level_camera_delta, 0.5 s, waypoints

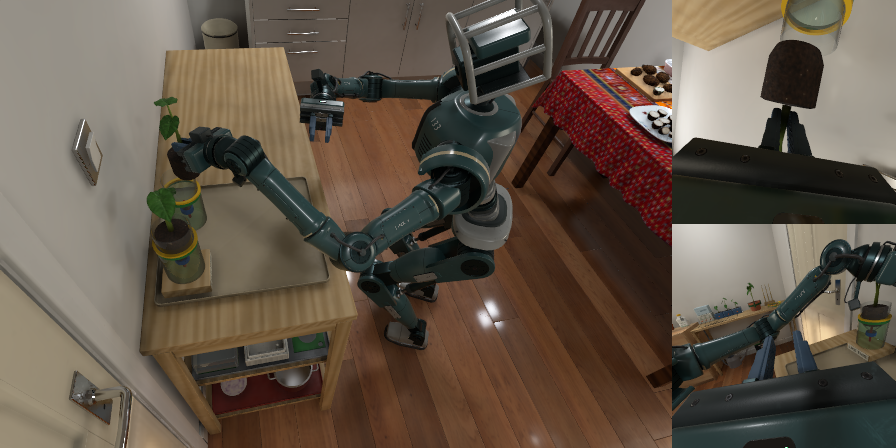R 10 604 776, -3 1 -100, -100 -1 3, 26. L -299 596 700, -78 36 51, -56 -2 -83, 11. Base. Camera 870, 6 77 64, 100 -8 0

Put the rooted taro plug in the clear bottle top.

R500500500 L467505513500492502498 B500500500
